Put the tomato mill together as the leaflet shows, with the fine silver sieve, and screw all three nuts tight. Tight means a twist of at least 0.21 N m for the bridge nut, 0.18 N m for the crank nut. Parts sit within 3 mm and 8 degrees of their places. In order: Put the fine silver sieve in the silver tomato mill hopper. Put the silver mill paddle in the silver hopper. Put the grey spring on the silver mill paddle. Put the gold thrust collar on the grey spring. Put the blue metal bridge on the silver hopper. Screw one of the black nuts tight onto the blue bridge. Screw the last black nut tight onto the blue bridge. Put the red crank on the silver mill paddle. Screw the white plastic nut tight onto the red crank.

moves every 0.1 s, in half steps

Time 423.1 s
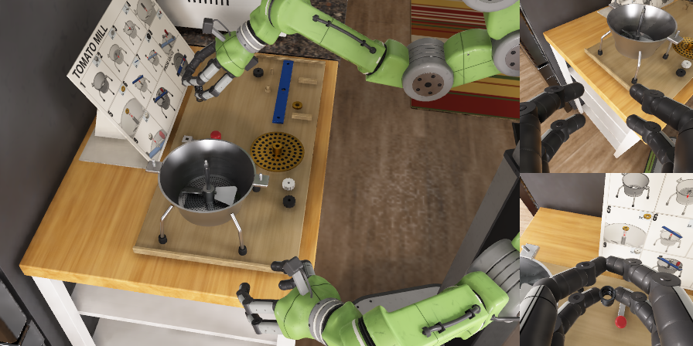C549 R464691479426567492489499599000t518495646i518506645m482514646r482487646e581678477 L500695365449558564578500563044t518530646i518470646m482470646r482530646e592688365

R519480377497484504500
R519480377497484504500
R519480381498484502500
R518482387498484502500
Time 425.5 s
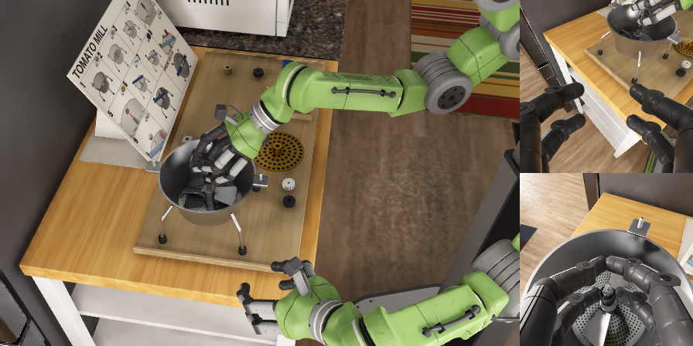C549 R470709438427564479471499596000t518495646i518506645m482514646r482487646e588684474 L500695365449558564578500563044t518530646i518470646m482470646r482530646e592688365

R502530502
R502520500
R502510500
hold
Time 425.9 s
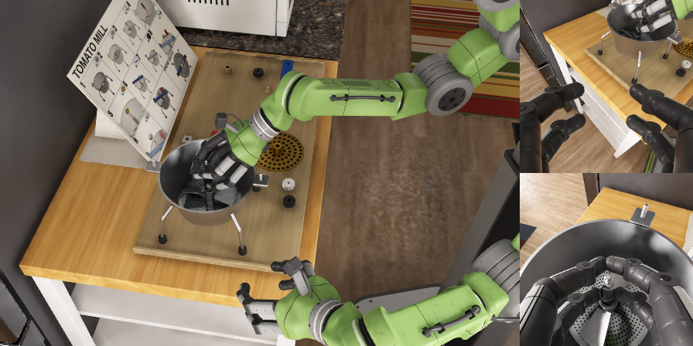C549 R470713438426564478471499596000t518495646i518506645m482514646r482487646e589685474 L500695365449558564578500563044t518530646i518470646m482470646r482530646e592688365

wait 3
Rt500509495i500485492m500481492r500518492
Rt500499498i500497497m500491496r500508496
Rt500487500i500511500m500504499r500495499
Rt500483501i500518501m500509500r500490500
Rm500509501r500489501
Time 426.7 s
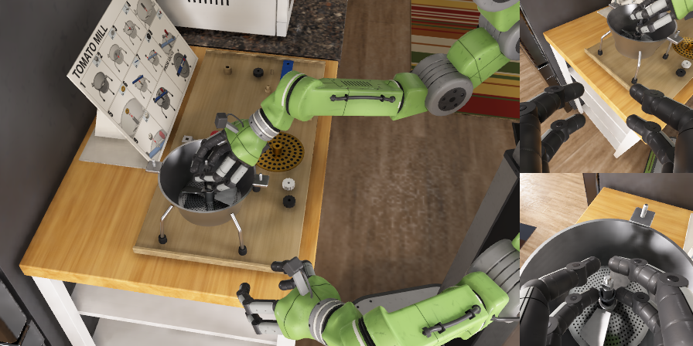C549 R470713438426564479471499596007t518487645i518510645m482517646r482485646e589685474 L500695365449558564578500563044t518530646i518470646m482470646r482530646e592688365

Rt500493501
Ri500504501m500502500r500497500
hold
hold
R502496500
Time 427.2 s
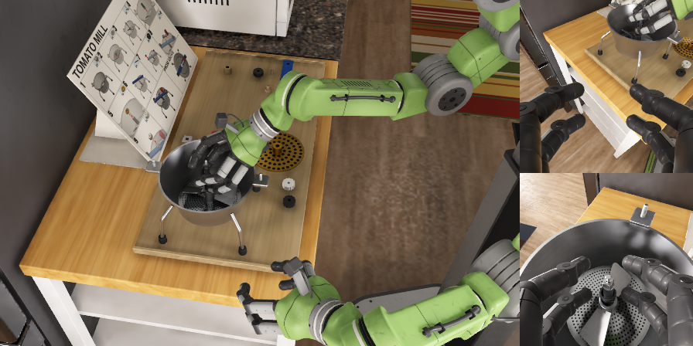C549 R470713438426564479471499596031t518477647i518524647m482523646r482476646e589685474 L500695365449558564578500563044t518530646i518470646m482470646r482530646e592688365

hold
hold
R502488502
R502468502
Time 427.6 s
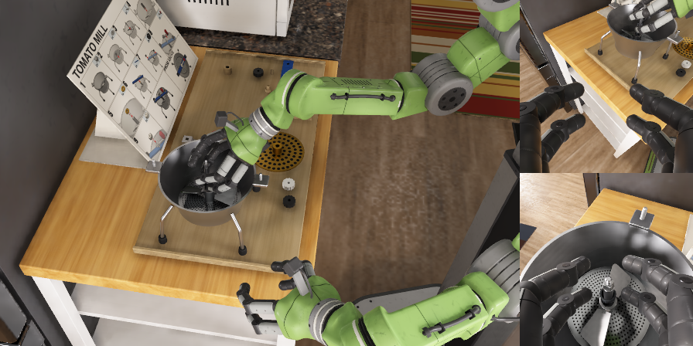C549 R470711438426564479471499596031t518477647i518524647m482523646r482476646e589685474 L500695365449558564578500563044t518530646i518470646m482470646r482530646e592688365

R503442507500500498500t500499500m500501500r500499500
R503418517501500496500e480486497 Le498498500
R505412543503500492500t500498500i500501500m500501500
R505426578507498485500t500499500m500501500
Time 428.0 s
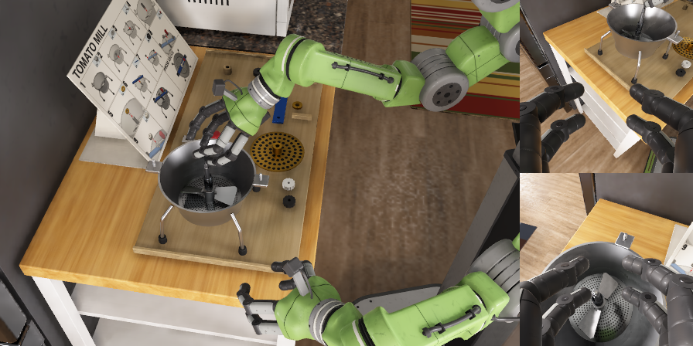C549 R470695444429567479471499596033t518475647i518524647m482524647r482475646e586681474 L500695365449558564578500562044t518530646i518470646m482470646r482530646e592688365

R510450605510496477500t500499500m500501500r500499500
R516466618510496475500i500501500
R528486621511496473500
R543506615513496472500
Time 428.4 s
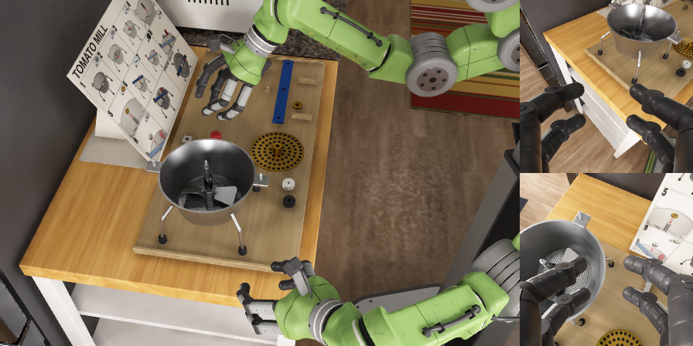C549 R475690469443580483468497595034t518475647i518525647m482525647r482475646e580674476 L500695365449558564578500562044t518530646i518470646m482470646r482530646e592688365

R556526607513496472500t500499500i500501500m500501500
R566540597511494473500
R572548588511494473500
R573556582511496473500
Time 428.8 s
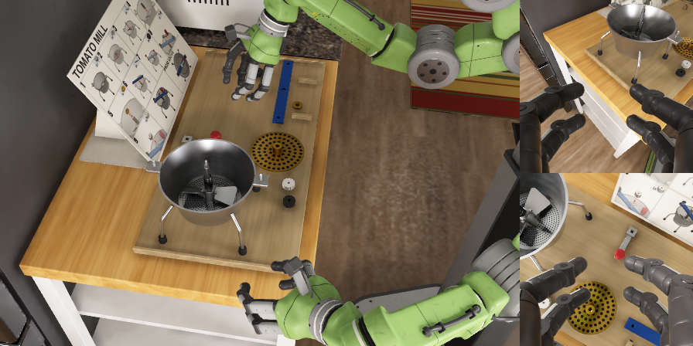C549 R488699489459590488463496593036t518474647i518526647m482526647r482475646e583671479 L500695365449558564578500562044t518530646i518470646m482470646r482530646e592688365

R575560580510496475500
R575560580510496475500
R577560580509496473500r500499500
R577560580509496473500
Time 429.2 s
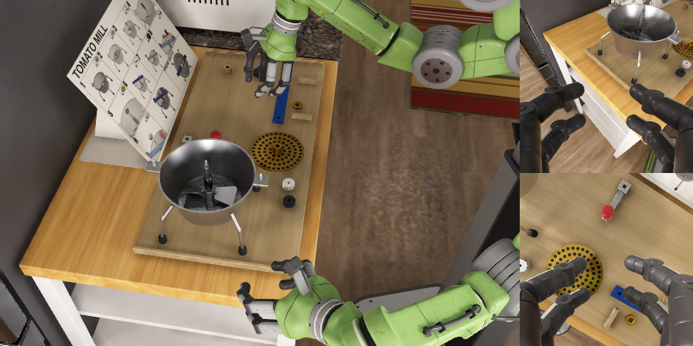C549 R498707500469595491461496592036t518474647i518526647m482526647r482474646e586672479 L500695365449558564578500562044t518530646i518470646m482470646r482530646e592688365

R502500498500500500500
hold
hold
hold
hold
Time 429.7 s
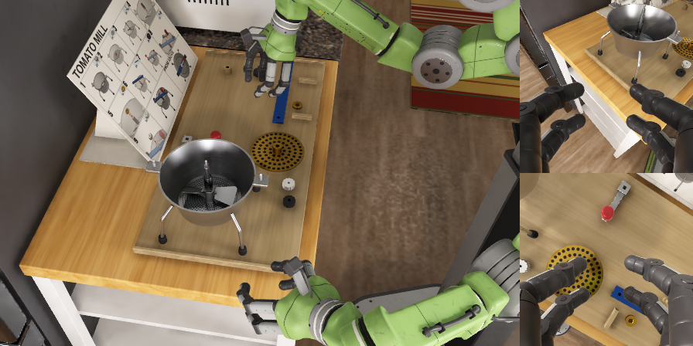C549 R498706499468594491461496592036t518474647i518526647m482526647r482474646e586672479 L500695365449558564578500562044t518530646i518470646m482470646r482530646e592688365

R513512508504500490500e491502505
R521522518505500481500e481504507
R526526527509502473500
R529530531509502469500
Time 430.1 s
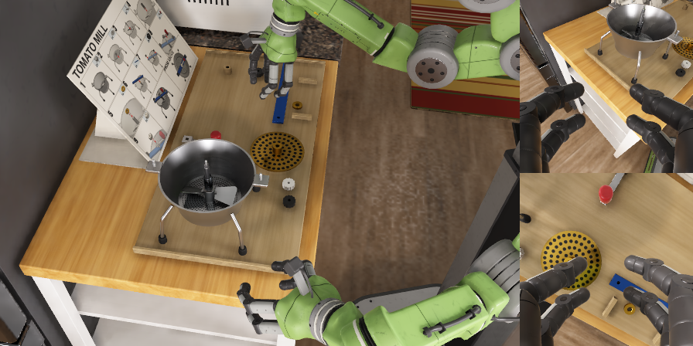C549 R502710503480598495461497592036t518474647i518526647m482526647r482474646e583672480 L500695365449558564578500563044t518530646i518470646m482470646r482530646e592688365

R534534536509500469500
R538534539509500471500
R543536542511502473500
R547538547510502475500
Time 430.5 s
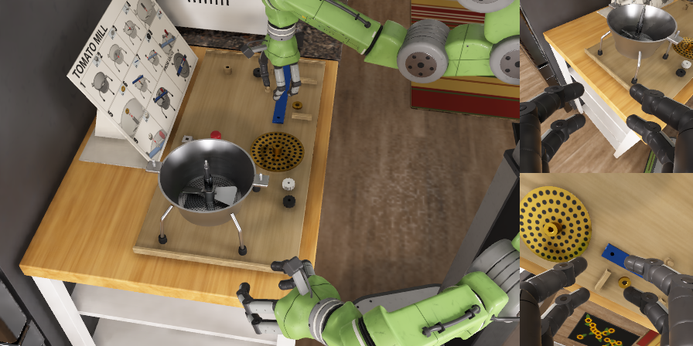C549 R510718511501600502461499592036t518474647i518526647m482526647r482474646e579671482 L500695365449558564578500562044t518530646i518470646m482470646r482530646e592688365

R548538549508500477500
R550538551507500481500
R550540549507500485500
R547540545506500487500
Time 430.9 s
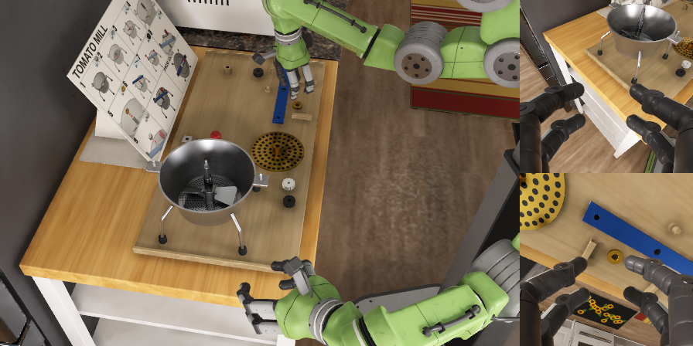C549 R520727522516599506461500592036t518474647i518526647m482526647r482474646e579673484 L500695365449558564578500562044t518530646i518470646m482470646r482530646e592688365

R537534535
R526524525503500496500
R514512513
hold
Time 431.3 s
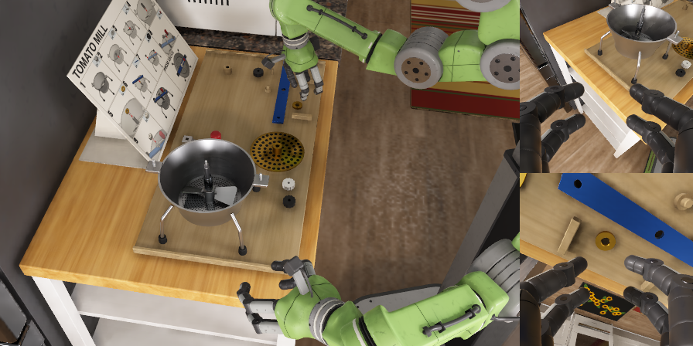C549 R526732528520598508461500592036t518474647i518526647m482526647r482474646e580676484 L500695365449558564578500562044t518530646i518470646m482470646r482530646e592688365

hold
hold
R500512498
R498528498
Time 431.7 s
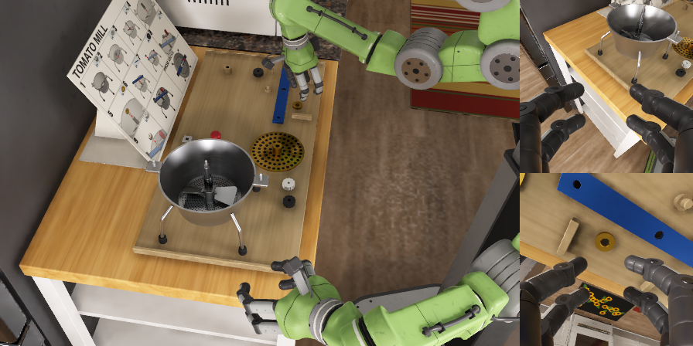C549 R526733528520598508461500592036t518474647i518526647m482526647r482474646e580677484 L500695365449558564578500562044t518530646i518470646m482470646r482530646e592688365

R500536498
R500536500
R500530500500500502500
R502520498
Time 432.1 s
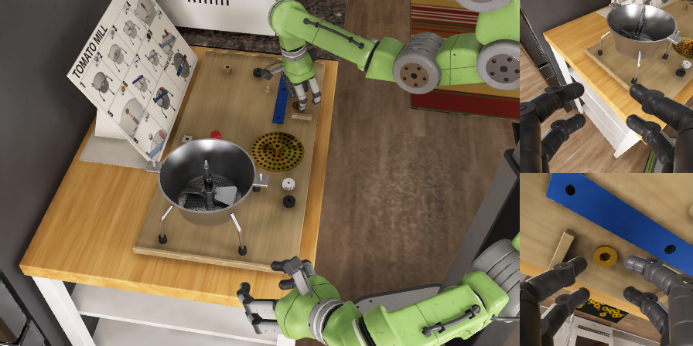C549 R525741528520598508461500592036t518474647i518526647m482526647r482474646e580680484 L500695365449558564578500562044t518530646i518470646m482470646r482530646e592688365

hold
hold
hold
Rt500503500i500497500m500497500r500502500
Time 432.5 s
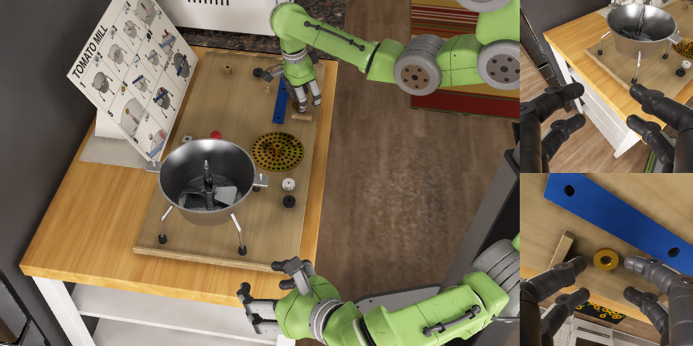C549 R525742527519598508461500592036t518474647i518526647m482526647r482474646e581680484 L500695365449558564578500562044t518530646i518470646m482470646r482530646e592688365

Rt500509500i500491500m500492500r500508500
Rt500512500i500488500m500488500r500511500
R502500500t500510500i500489500m500489500r500511500
Ri500494500m500495500r500505500
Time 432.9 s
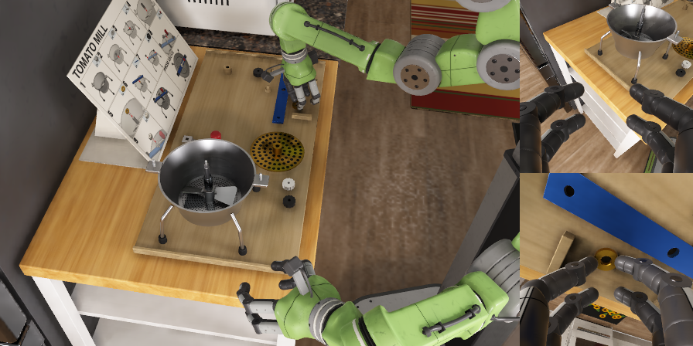C549 R525742527519598508461500592015t518485647i518516647m482514647r482485646e581680484 L500695365449558564578500562044t518530646i518470646m482470646r482530646e592688365

Rt500500499i500500499m500496500r500505500
R502500500t500506498i500491497m500494498r500505498
Rt500507497i500489496m500492497r500507497
hold
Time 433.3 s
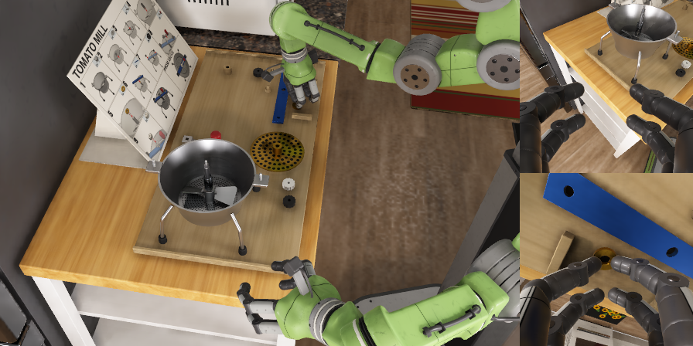C549 R525742528519598508461500592008t518488646i518512646m482508645r482491644e580680484 L500695365449558564578500562044t518530646i518470646m482470646r482530646e592688365

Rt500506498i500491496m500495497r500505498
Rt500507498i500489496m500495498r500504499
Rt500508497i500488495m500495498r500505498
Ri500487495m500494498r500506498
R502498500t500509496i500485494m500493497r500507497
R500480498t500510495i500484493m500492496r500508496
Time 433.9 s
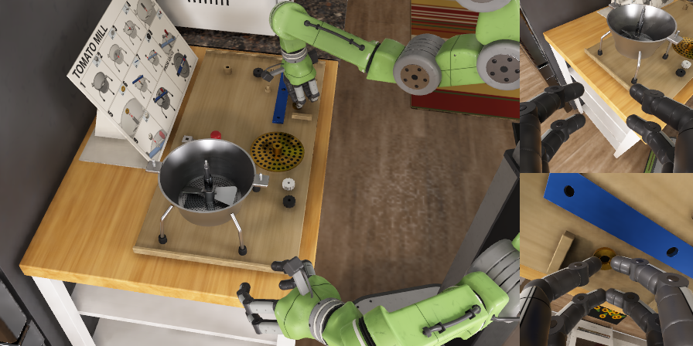C549 R525741527519598508461500592008t518488646i518512646m482505644r482493644e580680484 L500695365449558564578500562044t518530646i518470646m482470646r482530646e592688365

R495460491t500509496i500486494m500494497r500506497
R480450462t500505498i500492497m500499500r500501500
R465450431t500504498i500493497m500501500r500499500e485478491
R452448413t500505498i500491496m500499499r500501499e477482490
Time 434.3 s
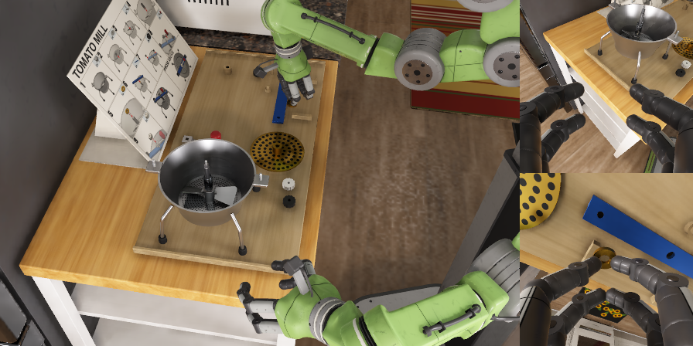C549 R520731518519598509461500592008t518488646i518512646m482506644r482492644e579676483 L500695365449558564578500563044t518530646i518470646m482470646r482530646e592688365

R444446403t500506498i500490496m500497499r500503499
R441448398t500509496i500486494m500493497r500507497e460472487
R441448396498502500500t500512495i500483493m500490496r500510496
R441446396i500483492m500490495r500510495e448466483
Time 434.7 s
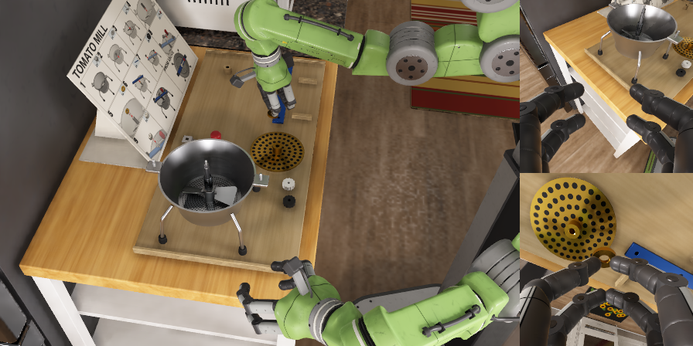C549 R507720496519598509461499592008t518488646i518512646m482505644r482493643e572670480 L500695365449558564578500563044t518530646i518470646m482470646r482530646e592688365

R441446396i500484493m500491496r500509496
R441446398t500510496i500485494m500493497r500507497
R443446397t500509496i500487494m500494497r500505498
R443446397i500488495m500496498
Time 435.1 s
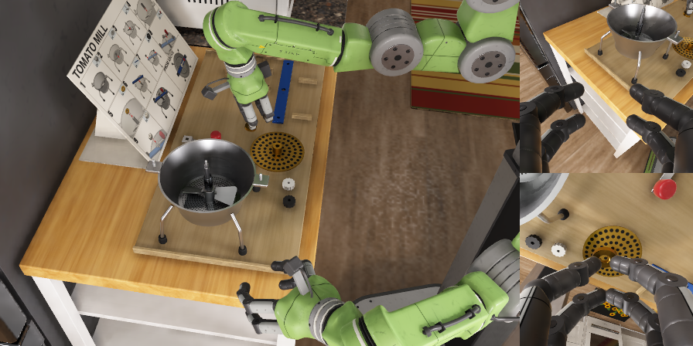C549 R495709474520598509461499592008t518488646i518512646m482505644r482493644e560660475 L500695365449558564578500563044t518530646i518470646m482470646r482530646e592688365

R443446397t500507497i500489496m500497499r500503499e434452462
R443446397i500490496m500498499r500502499
R443446399t500506497i500491496
R446448403i500492496m500498499r500501499e433452454
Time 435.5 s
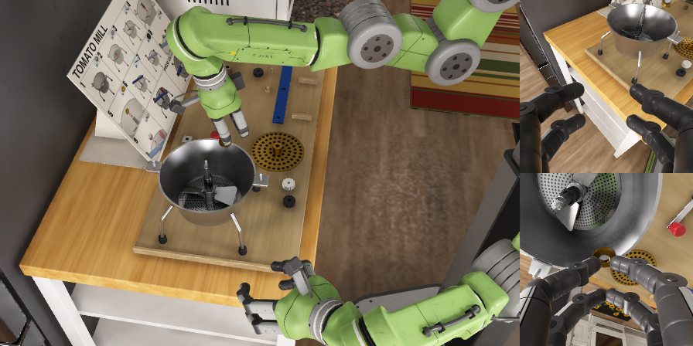C549 R482698452520598509462500592008t518488646i518512646m482506644r482493644e546648466 L500695365449558564578500563044t518530646i518470646m482470646r482530646e592688365

R450454414t500505498e437464454
R466480439t500507497i500489495m500496498r500504498e455484468
R482504466t500510495i500485493m500492496r500508496
R496510489t500511495i500484493m500491496r500509496
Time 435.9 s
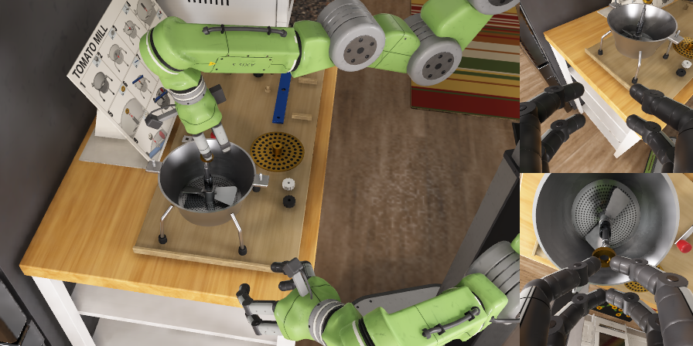C549 R475695440520598508462500592008t518488646i518512646m482505643r482493643e537643458 L500695365449558564578500563044t518530646i518470646m482470646r482530646e592689365

R500502500t500510496i500486494m500493497r500507497
Rt501507497i500490496m500498499r500502499
Rt501506498i500492497m500499500r500501500
Rm500499500r500501500
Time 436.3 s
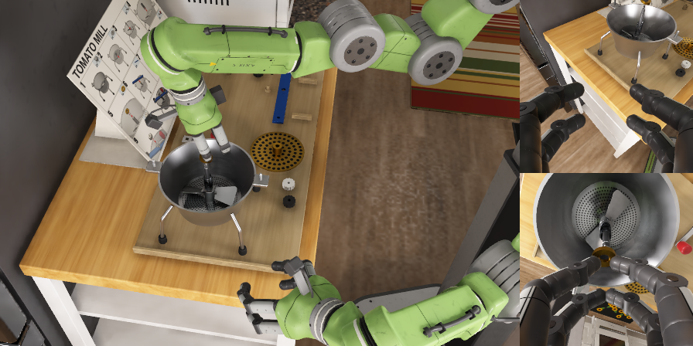C549 R475695441519598508462500592008t519488646i518512646m482505644r482492643e537644458 L500695365449558564578500562044t518530646i518470646m482470646r482530646e592689365

Rm500499500
R502500502502492498500t500505498i500493497r500501500
R499500504505478495500m500500499
R499498504507468493500t500504498i500494498m500501500r500500501
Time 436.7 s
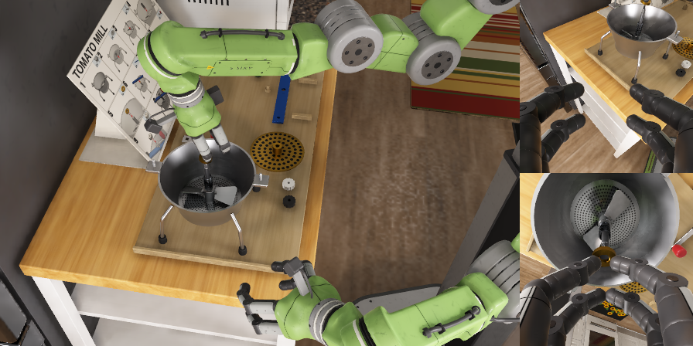C549 R475696441521597512452499588008t519488646i518512646m482506644r482492644e536644457 L500695365449558564578500563044t518530646i518470646m482470646r482530646e592689365

R498498502508464491500i500495498
R498498502508464489500r500499500
R495498503508464489500i500494497r500500499
R495500503508466489500t500505498i500492497m500498499r500502499
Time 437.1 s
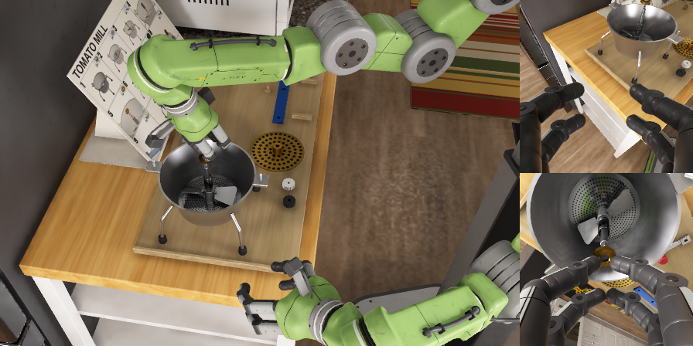C549 R473696442524594524431499572008t519488646i518512646m482507644r482491644e532642454 L500695365449558564578500563044t518530646i518470646m482470646r482530646e592689365

R497500504508466487500t500507497i500489496m500495498r500505498
R500502502506474491500t500505498i500492497m500498499r500502499
R500506502503486496500
R502510502m500499500
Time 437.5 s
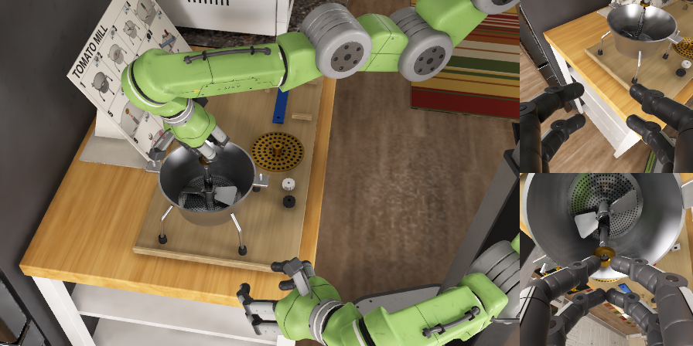C549 R473697442525592531420501561008t519488646i518512646m482506644r482492644e530641451 L500695365449558564578500562044t518530646i518470646m482470646r482530646e592689365

R504512503i500493497r500501500
R504508503
R504504503
hold
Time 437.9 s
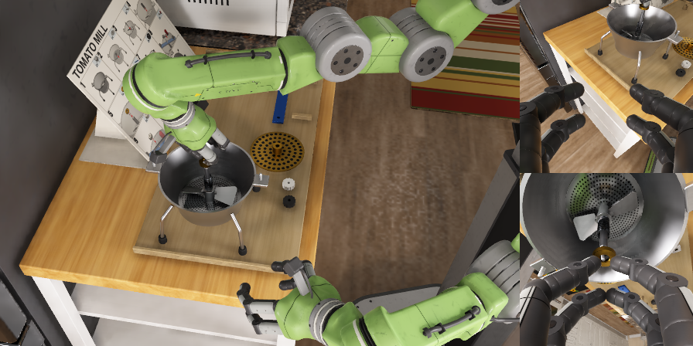C549 R473699442524592531421501561008t519488646i518512646m482506644r482492644e530643451 L500695365449558564578500562044t518530646i518470646m482470646r482530646e592689365

hold
Rm500500499r500501500
Ri500494498
Rt500504499m500501500
R506498503
Ri500493497m500499500
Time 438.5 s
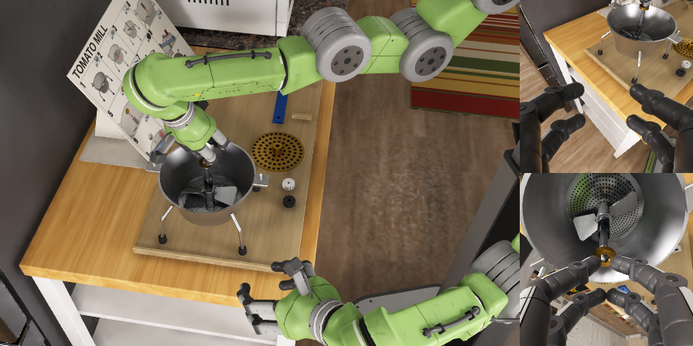C549 R473699442524592531421501561008t519488646i518512646m482507644r482492644e530643451 L500695365449558564578500562044t518530646i518470646m482470646r482530646e592689365

hold
Ri500495498m500500501r500499500
Rt500503499i500496499m500501501r500498501
hold
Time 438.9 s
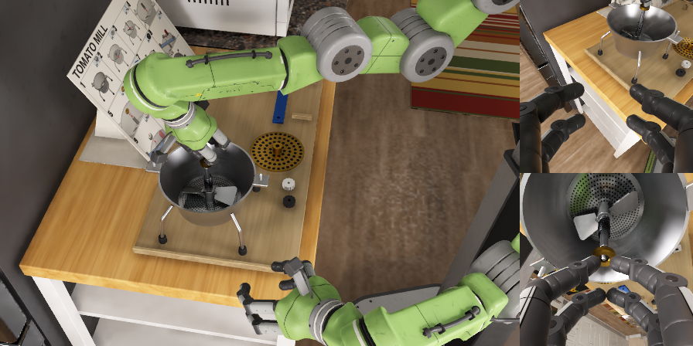C549 R473699442524592531421501561008t519488647i518512646m482507645r482491645e530643451 L500695365449558564578500562044t518530646i518470646m482470646r482530646e592689365

R502504502m500501500
R502512502i500496498r500499500
R504514503
R504514503t500502499i500497499r500499500
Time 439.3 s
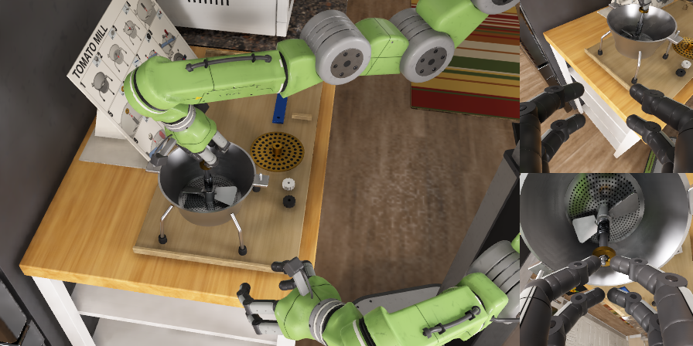C549 R473700442524592531421501561008t519488647i518512646m482508645r482490645e530645451 L500695365449558564578500562044t518530646i518470646m482470646r482530646e592689365

R504514503i500497499
R504514503i500496498
R504516501t500503499
R504518501
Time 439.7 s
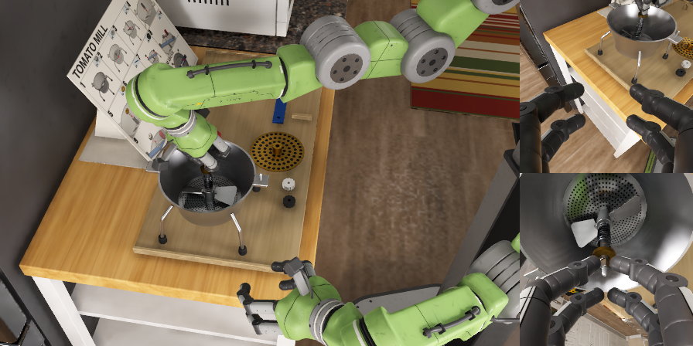C549 R473703442524592531421501561008t519487646i518512646m482508645r482490645e530648451 L500695365449558564578500562044t518530646i518470646m482470646r482530646e592689365

R502518502r500501500
R504518503r500501499
R504510503i500495498
Rm500499500
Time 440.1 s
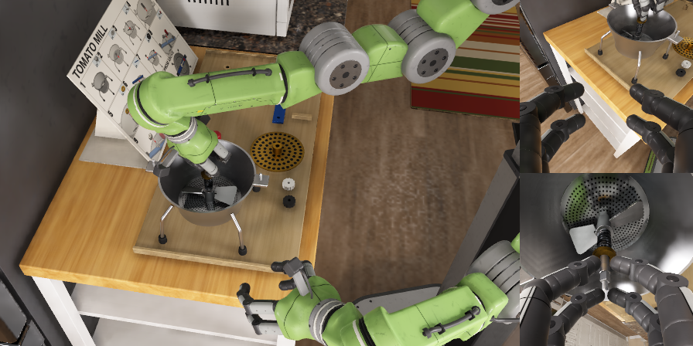C549 R473707442524592531421501561008t519488646i518512646m482508645r482491645e530650451 L500695365449558564578500562044t518530646i518470646m482470646r482530646e592689365

hold
Rt500504498
hold
Rt500499499i500500499m500504500r500496501
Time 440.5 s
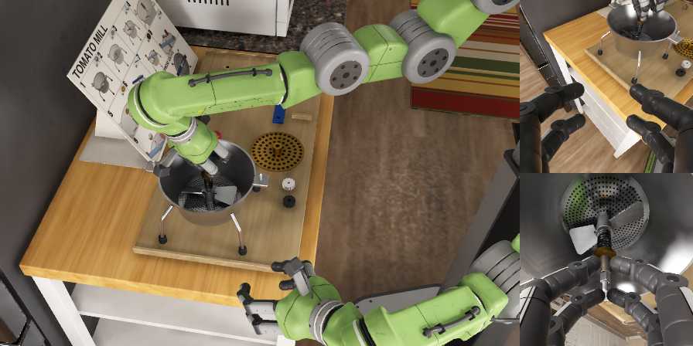C549 R473707442524592531421501561008t519488646i518512646m482508645r482491644e530651451 L500695365449558564578500562044t518530646i518470646m482470646r482530646e592689365

R502498502t500491500i500508500m500513502r500489502
Rt500487501i500514501m500518502r500484502
Rt500488501i500513501
hold
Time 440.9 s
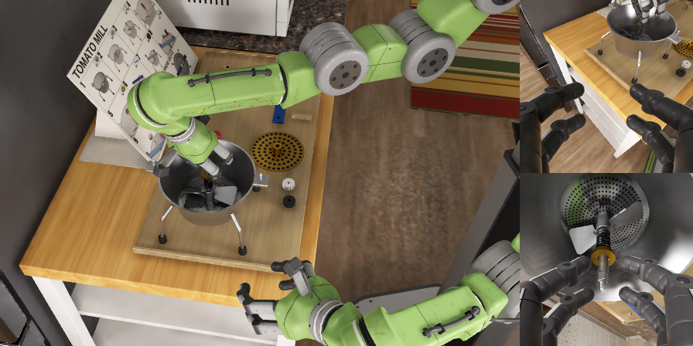C549 R473708442524592531421501561031t519476647i518523647m482523647r482477646e530651451 L500695365449558564578500562044t518530646i518470646m482470646r482530646e592689365

hold
hold
Rr500499500
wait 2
R504496503
R504492503
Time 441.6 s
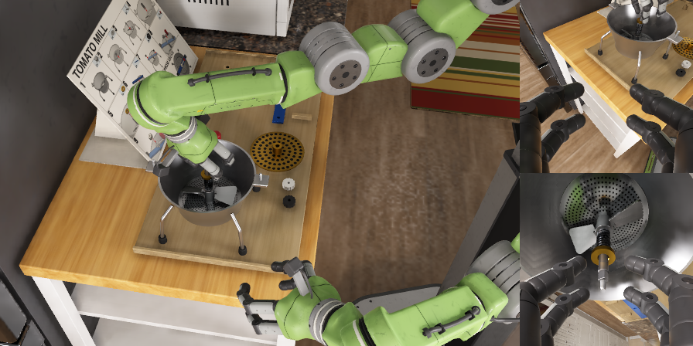C549 R473707442524592531421501561037t519473647i518526647m482526647r482474647e530650451 L500695365449558564578500562044t518530646i518470646m482470646r482530646e592689365

R504476501
R506460503i500501500m500501500
R509454518498498500500
R518464538496496499500
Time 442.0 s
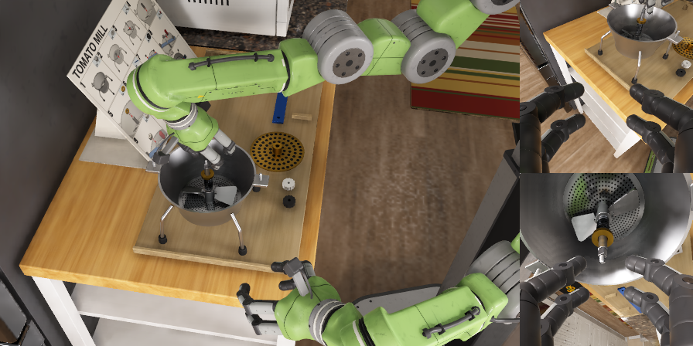C549 R474700444524592530420501560038t519473647i518527647m482527647r482473647e531645452 L500695365449557564578500562044t518530646i518470646m482470646r482530646e592689365

R530492570492490501500
R542520599487486502500
R549534612486486502500
R551534616487486502500r500499500e568554565
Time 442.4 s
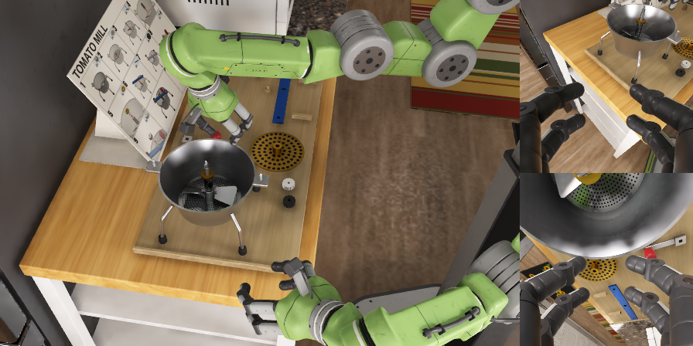C549 R482703464519595524414504552038t519473647i518527647m482527647r482473647e543653464 L500695365449557564578500562044t518530646i518470646m482470646r482530646e592688365

R549536616487484504500e567546558
R547536614487484504500
R549536612489484504500
R549534612489484504500
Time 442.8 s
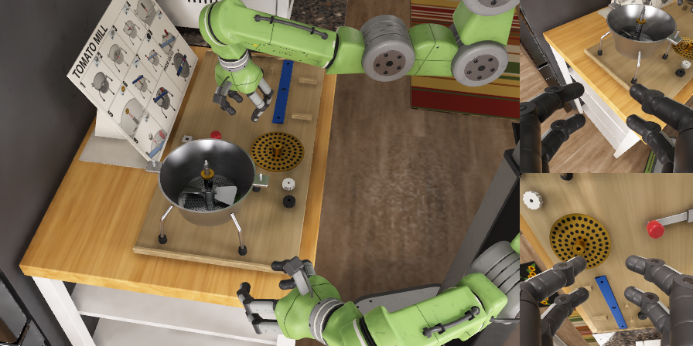C549 R492711488513598516409505541038t519473647i518527647m482527647r482473647e558664475 L500695365449558564578500562044t518530646i518470646m482470646r482530646e592689364

R549536612489484504500
R549536612489482504500t500499500m500501500
R549536612489482504500
R548534612491484507500e531528532
